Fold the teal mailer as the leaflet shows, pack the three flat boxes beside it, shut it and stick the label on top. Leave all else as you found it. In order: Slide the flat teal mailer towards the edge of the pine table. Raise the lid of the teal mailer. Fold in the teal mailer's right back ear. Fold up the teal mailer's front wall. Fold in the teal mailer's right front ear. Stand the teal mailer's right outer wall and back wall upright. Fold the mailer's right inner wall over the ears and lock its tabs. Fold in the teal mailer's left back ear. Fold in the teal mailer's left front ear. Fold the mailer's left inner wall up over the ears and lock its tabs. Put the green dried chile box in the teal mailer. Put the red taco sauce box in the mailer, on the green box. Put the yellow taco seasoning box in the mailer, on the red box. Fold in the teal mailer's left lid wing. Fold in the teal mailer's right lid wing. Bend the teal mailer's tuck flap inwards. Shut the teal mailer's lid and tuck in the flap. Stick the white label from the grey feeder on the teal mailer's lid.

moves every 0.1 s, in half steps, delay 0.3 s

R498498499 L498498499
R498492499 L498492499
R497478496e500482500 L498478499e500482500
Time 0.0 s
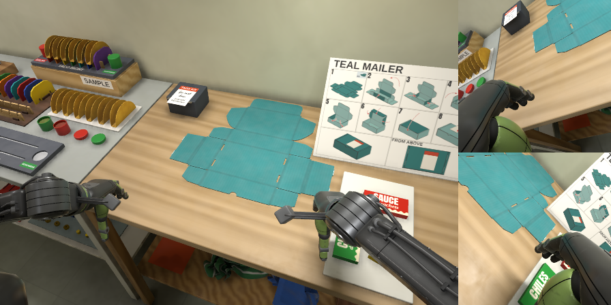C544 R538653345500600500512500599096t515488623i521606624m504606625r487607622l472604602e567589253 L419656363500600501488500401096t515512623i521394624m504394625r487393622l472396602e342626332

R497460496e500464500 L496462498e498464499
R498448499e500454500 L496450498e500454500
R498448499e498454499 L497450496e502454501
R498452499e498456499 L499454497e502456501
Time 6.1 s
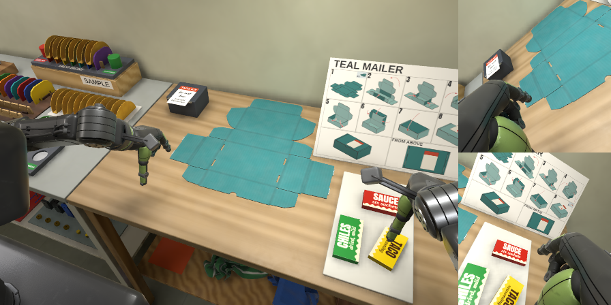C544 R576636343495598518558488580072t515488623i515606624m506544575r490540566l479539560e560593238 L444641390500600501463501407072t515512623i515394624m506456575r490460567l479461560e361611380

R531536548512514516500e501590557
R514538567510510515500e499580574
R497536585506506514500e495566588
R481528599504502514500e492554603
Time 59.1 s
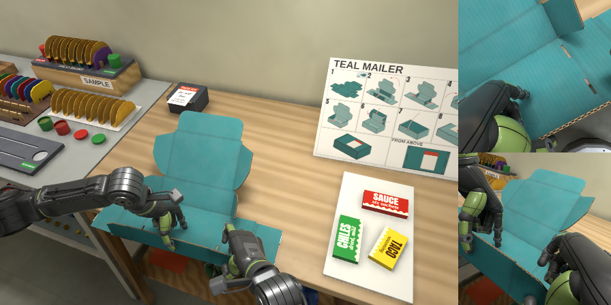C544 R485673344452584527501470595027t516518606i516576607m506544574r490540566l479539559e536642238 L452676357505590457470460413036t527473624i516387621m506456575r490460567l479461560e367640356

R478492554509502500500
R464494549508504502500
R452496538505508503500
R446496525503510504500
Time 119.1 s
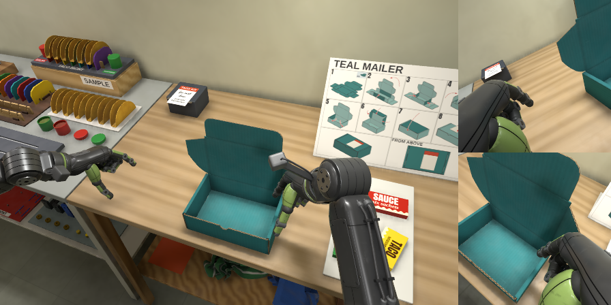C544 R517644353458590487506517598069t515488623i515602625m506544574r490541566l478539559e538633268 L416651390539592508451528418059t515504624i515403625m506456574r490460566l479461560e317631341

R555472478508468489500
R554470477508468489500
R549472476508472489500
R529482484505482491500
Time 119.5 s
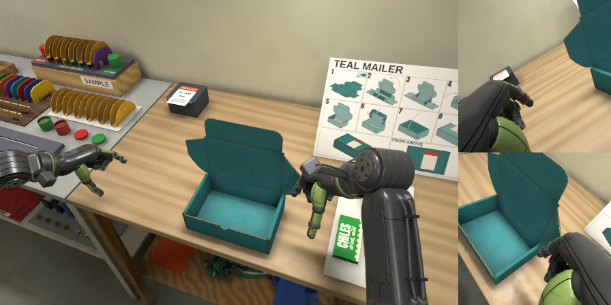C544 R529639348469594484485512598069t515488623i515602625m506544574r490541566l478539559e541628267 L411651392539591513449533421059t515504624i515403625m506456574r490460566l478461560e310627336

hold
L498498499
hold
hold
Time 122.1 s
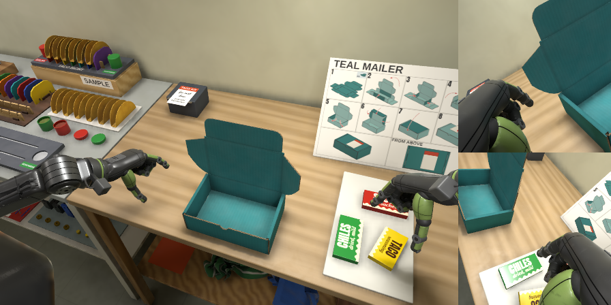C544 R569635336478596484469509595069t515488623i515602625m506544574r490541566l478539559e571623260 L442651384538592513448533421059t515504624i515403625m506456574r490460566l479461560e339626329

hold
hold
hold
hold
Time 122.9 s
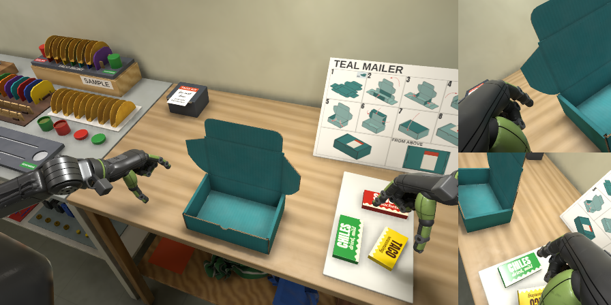C544 R569635336478596484470509595069t515488623i515602625m506544574r490541566l478539559e572623259 L442651384539591513448533421059t515504624i515403625m506456574r490460566l478461560e340626330

hold
hold
hold
hold
hold
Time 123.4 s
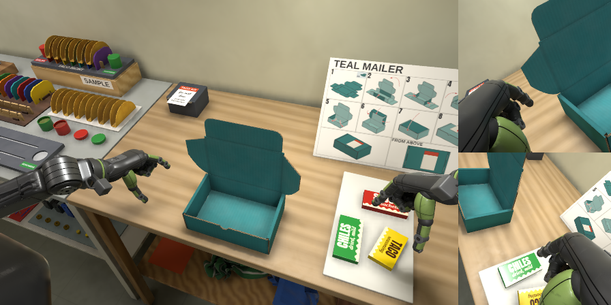C544 R569635336478596484470509595070t515488623i515602625m506544574r490541566l478539559e572623259 L442652385539591513448533421059t515504624i515403625m506456574r490460566l478461560e340626329

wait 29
Ri501503499
Ri502503499m500500505r500499502
Ri503503500m499505524r500498515l501497507
Ri504503499m498529544r498515544l501501528
Ri504502500m497553542r497546552l497527546
Ri503501500m499553523r497560536l492557537
Rm501530506r499549511l493557514
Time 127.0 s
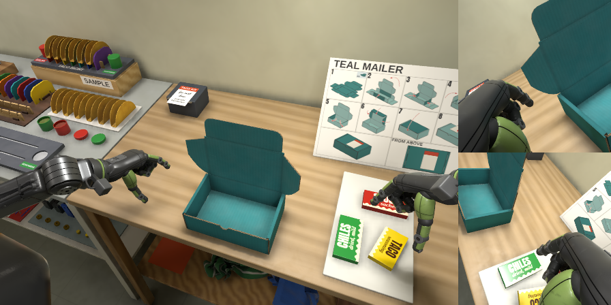C544 R569635336478596484470509595071t515488623i517604624m506545592r490538577l479537564e572623259 L442651385539591513448533421059t515504624i515403625m506456574r490460566l478461560e340626329

Rm501515500r500523500l496537494
Rr501511498l500514494
Rt500502501i500498501m500500499r500503499l500504498
R495496504503492499500t500511502i500484502m500489500r500491499l501494503
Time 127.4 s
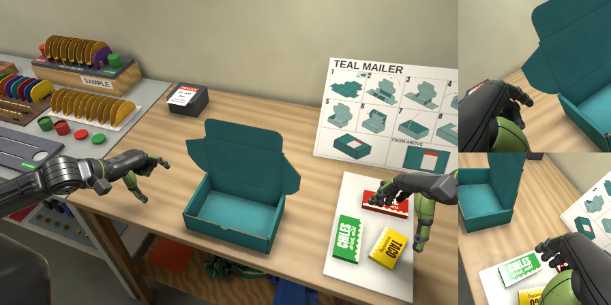C544 R569635336478596484470509595096t515488623i521606624m504601626r487600623l472594607e572623259 L442651385539591513448533421059t515504624i515403625m506456574r490460566l478461560e340626329

R489496512506478497500i500486501m500488500
R485500519509470496500i500490500m500489500r500489499l500494503
R483508523510466494500t500504500i500499499m500495500r500495500l500495502
R484516521510466494500t500504500i500499500m500497500r500496500l500499501
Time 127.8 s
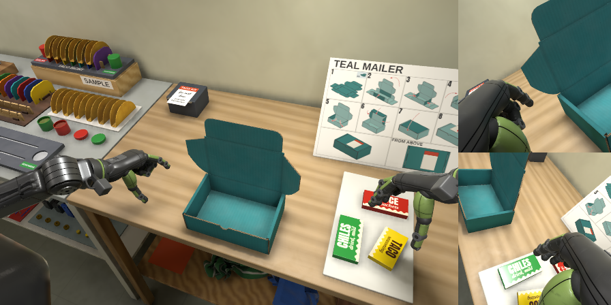C544 R568635337480597484465508593087t515495624i521595626m504598625r487599622l472598605e572623260 L442651384539591513448533421059t515504624i515403625m506456574r490460566l478461560e340626329

R485524519510468494500t500504500l500498501
R485534519509468496500i500498500m500498500
R485542519509468496500t500509501i500494500m500496500
R485550519510466494500t500503500i500499500m500499500
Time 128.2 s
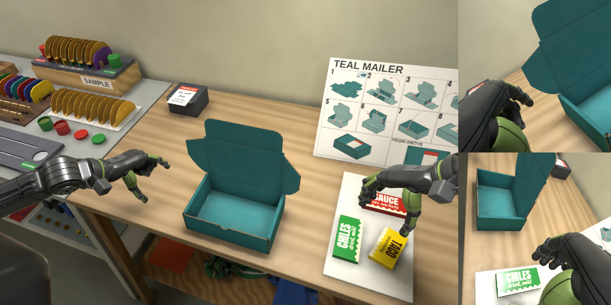C544 R565637342487598487443504582074t515501625i521590626m504591625r487591621l472594608e570624267 L442652385539591513448533421059t515504624i515403625m506456574r490460566l478461560e340626329

R487556520510466494500t500499500i500502500m500501500
R487562520509468496500t500496499
R485568519509468496500
R485578519510468494500
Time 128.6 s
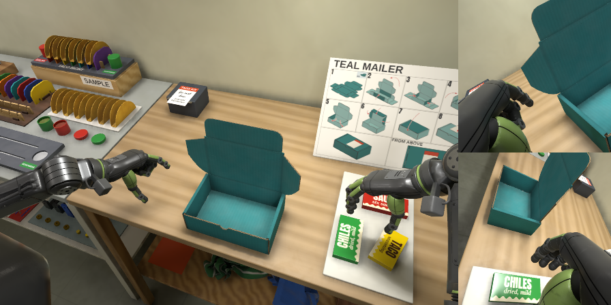C544 R562648347494599492425501566066t515507625i521587626m504588625r487591621l472592608e567626271 L442651385539591513448533421059t515504624i515403625m506456574r490460566l478461560e340626329

R485582519510468494500
R488562514507476495500
R495526504504488497500
hold
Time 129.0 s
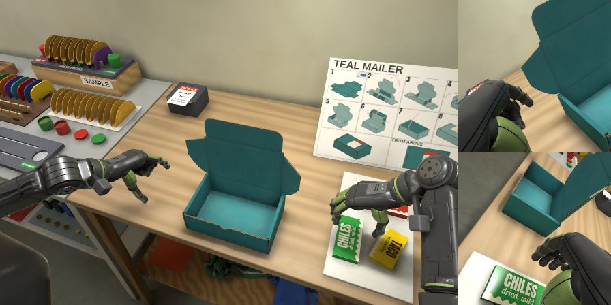C544 R560664352498600497411500546071t515504624i521590626m504590625r487591621l472592608e562631276 L441652385539591513448533421059t515504624i515403625m506456574r490460566l478461560e340626329

hold
hold
hold
R510498519500494500500
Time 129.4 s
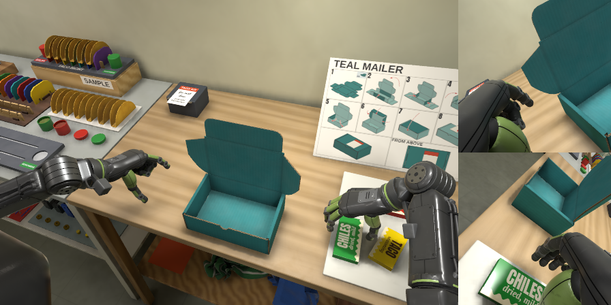C544 R559670354500600500408500538071t515504624i521590626m504590625r487591621l472592608e560633279 L441651385539591513448533421059t515504624i515403625m506456574r490460566l478461560e340626329

R518498535500490500500
R511496526500492500500
R503498506
hold
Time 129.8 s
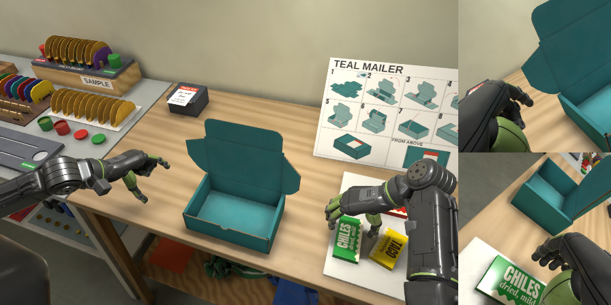C544 R560670357500600500407500536071t515504624i521590626m504590625r487591621l472592608e559631281 L442651384539591513448533421059t515504624i515403625m506456574r490460566l478461560e340626329

hold
hold
R495518479500506500500
R488536464500512500500
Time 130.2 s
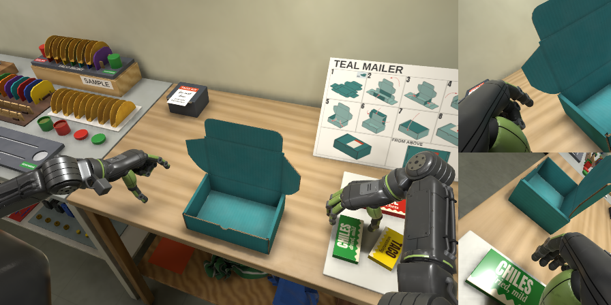C544 R561670359500600500406500533071t515504624i521590626m504590625r487591621l472592608e556627287 L441652385539591513448533421059t515504624i515403625m506456574r490460566l478461560e340626329

R492544468500510500500
R498538487
R499524497
hold
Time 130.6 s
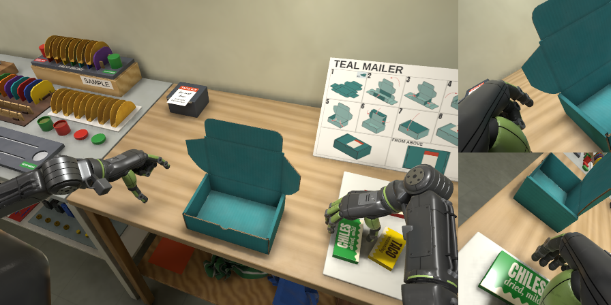C544 R560675355500600500408500538071t515504624i521590626m504590625r487591621l472592608e558633281 L441652385539591513448533421059t515504624i515403625m506456574r490460566l478461560e340626329

hold
R499498497
Rt500507500i500495500m500494500r500494500l500495501
Rt500513500i500489500m500488500r500488500l500488501
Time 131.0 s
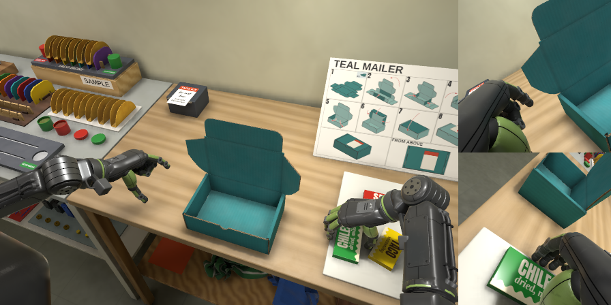C544 R560680354500600499408500539071t515504624i521590626m504589625r487591621l472592608e558636279 L441652385539591513448533421059t515504624i515403625m506456574r490460566l478461560e340626329

Rt500513500i500489500m500488500r500488500l500487500
Rt500511500i500489500m500488500r500488500l500489500
Rt500502500i500500499m500500499r501500500l500498500
Rt500508499i500500499m500501499r501500500
Rt500514499i500498500m500501499r500499500
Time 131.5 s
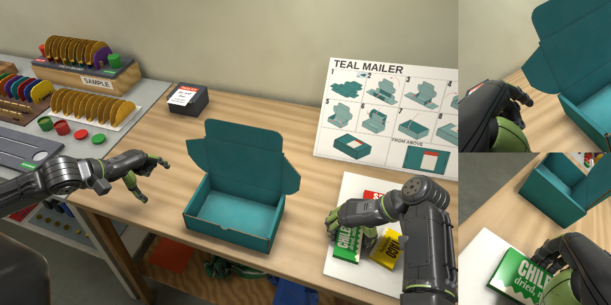C544 R560680354500600500408500539055t515511624i521581626m504581626r487581622l472580609e558636279 L441651385539591513448533421059t515504624i515403625m506456574r490460566l478461560e340626329

Ri500496500m500498500r500499500
Rt499512499i500493500m500495500l500499500
hold
hold
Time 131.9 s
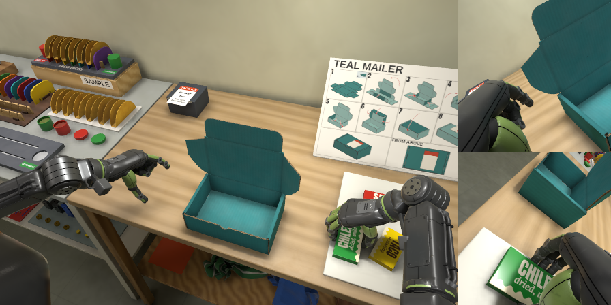C544 R560680354500600499408500539054t516512624i521581625m504581625r488581622l472578609e558636279 L441652385539591513448533421059t515504624i515403625m506456574r490460566l479461560e340626329

R499468497m500495499
R495434497500502500500
R481408492496510503500
R466402486491516504500e517478489
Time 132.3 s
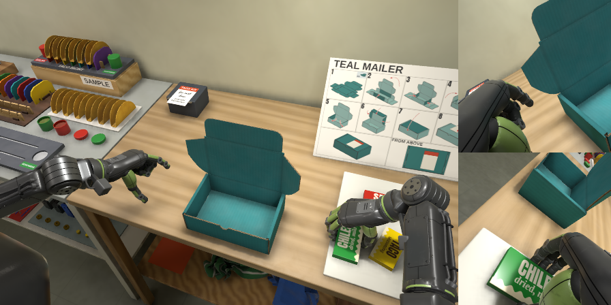C544 R560679354500600499408500539053t516513624i521581626m504581626r488581622l472577609e558636279 L441652385539591513448533421059t515504624i515403625m506456574r490460566l478461560e340626329

R457398486490520506500
R456400485489520508500
R452400488489522508500
R449402489488526505500
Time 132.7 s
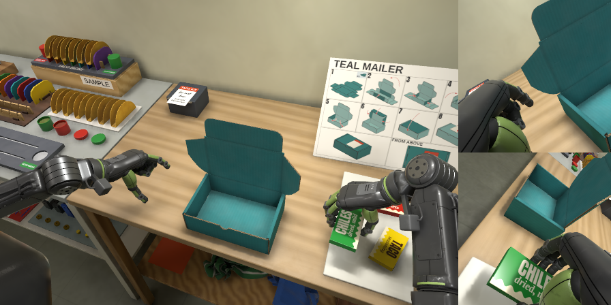C544 R555660352498600495411500546053t515513624i521581626m504581625r488581622l472577609e561632277 L441651385539591513448533421059t515504624i515403625m506456574r490460566l478461560e340626329

R444406490487530502500
R439410495488532501500
R436418497489534499500e502462517
R432428500491536500500e506454514
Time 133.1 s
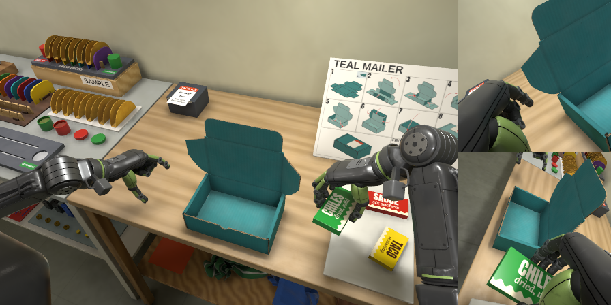C544 R544639350493599488421502562053t515513624i521581626m504581625r488581622l472577609e563627278 L441652385539591513448533421059t515504624i515403625m506456574r490460566l478461560e340626329

R432444504492538498500e499464518
R434460508493538496500
R438480514496538495500
R440498518498538495500
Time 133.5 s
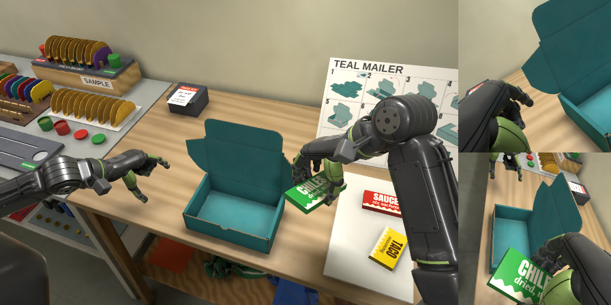C544 R530623349490598483440508579053t515513624i521581626m504581625r488581622l472577609e564619281 L441652385539591513448533421059t515504624i515403625m506456574r490460566l478461560e340626329

R441516521499536493500
R442528523502536492500
R445538527502538492500
R448548529504538493500
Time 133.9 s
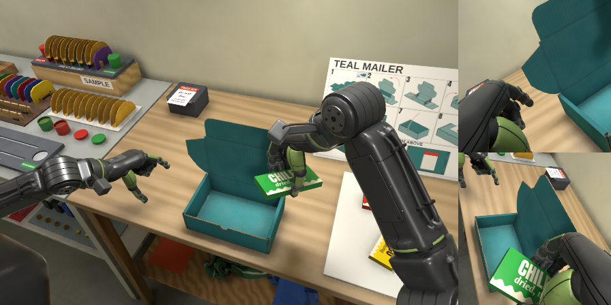C544 R517620353490598483465513593053t515513624i521581626m504581625r488581622l472577609e561616287 L441652385539591513448533421059t515504624i515403625m506456574r490460566l478461560e340627330

R449562532505536491500
R451574535507536492500
R455582537509536491500
R458584536509534491500
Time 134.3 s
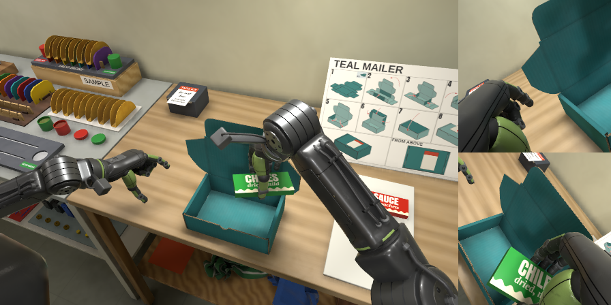C544 R505630360492599487492512599053t515513624i521581626m504581625r488581622l472577609e555619293 L441652385539591513448533421059t515504624i515403625m506456574r490460566l478461560e340627330

R463588535508532493500
R466590534508530493500
R469590531508526493500t498512498
R475590525507520495500e459534508
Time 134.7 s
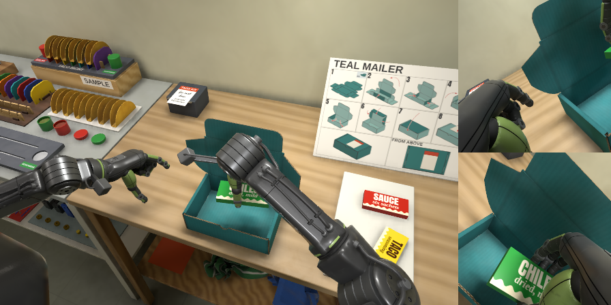C544 R495648369496600494519507598053t515513624i521581626m504581625r488581622l472577609e546626298 L441652385539591513448533421059t515504624i515403625m506456574r490460566l479461560e340627329

R488588514506512497500
R498580504
R502564496500500500500
R502542496
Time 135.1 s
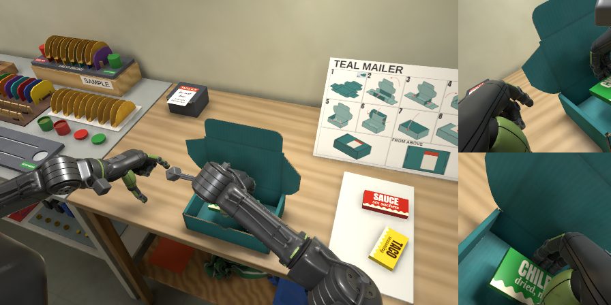C544 R489668376500600499536501593053t514513624i521580626m504581625r488581622l472577609e536635301 L441652385539591513448533421059t515504624i515403625m506456574r490460566l479461560e340627330

R501522498t501512499m501496499r499498499
hold
hold
hold
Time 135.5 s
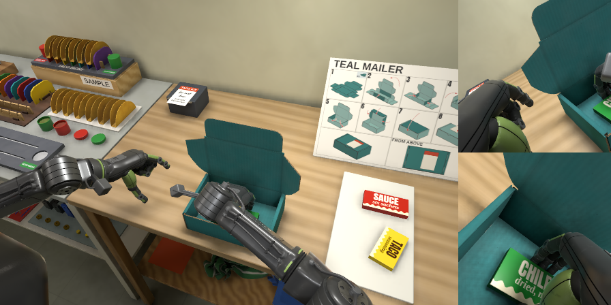C544 R489681376500600500537500593053t514512624i521580626m504581625r488581622l472577609e534641298 L441652385539591513448533421059t515504624i515403625m506456574r490460566l478461560e340627330

R502498496
hold
Rt500506500i500497500m500498500r500499500
Rt499500500i499500500m500499500r500501500
Rt500498500i500502500m500502500r500502500l500502500
Rt500496500i500504500m500505500r500504500l500505500
Rt500494500i500508500m500508500r500507500l500512500
Ri500507500m500508500l500511499
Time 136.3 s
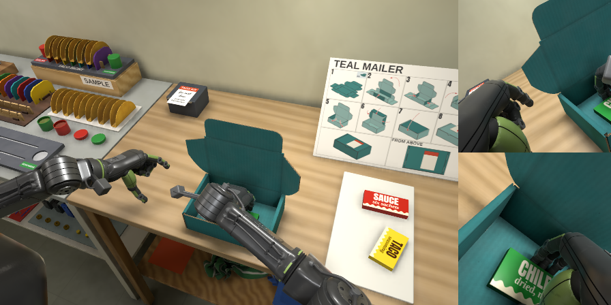C544 R489681376500600500537500593055t514511624i521581626m505581625r487582621l472577609e534642298 L441652385539591513448533421059t515504624i515403625m506456574r490460566l478461560e340627330

Ri500504500m499507500
Rt501500500r501501500
Ri500499500
Rm500501500
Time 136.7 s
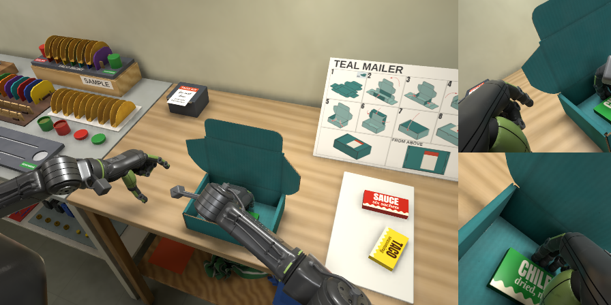C544 R489681376500600500537500593069t514505624i521589626m505589625r487588621l472589609e534642298 L441652385539591513448533421059t515504624i515403625m506456574r490460566l478461560e340627330

R501478498m500499500
R501442498m500499500
R502416496m500497500e507462520
R503410495e507458520
R517412484502502501500e518464509
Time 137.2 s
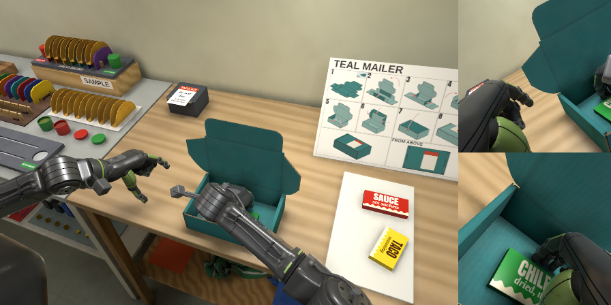C544 R489680376500600500537500593069t515505624i521588626m504592625r488589621l473587610e534641298 L441652385539591513448533421059t515504624i515403625m506456574r490460566l478461560e340627330

R537418465501502503500e540472490
R553422452502502505500e554476477
R560422448501502507500
R560422453501502507500
